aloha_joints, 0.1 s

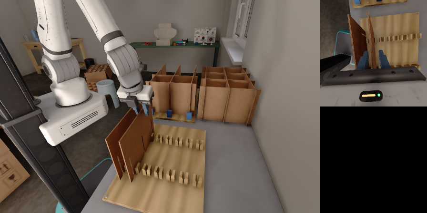R joints 91 21 128 28 41 -132, 125 -377 194, 31 11 -95, 32 -95 -1, 28. Torso joints 524. Base. Camera -224 -718 502, 69 51 -52, 56 -82 -6
[1.580, 0.362, 2.237, 0.485, 0.719, -2.296, 0.25, 0.524, 0.000, 0.000, 0.000]

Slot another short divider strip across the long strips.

[1.579, 0.401, 2.245, 0.512, 0.675, -2.331, 0.25, 0.524, 0.000, 0.000, 0.000]
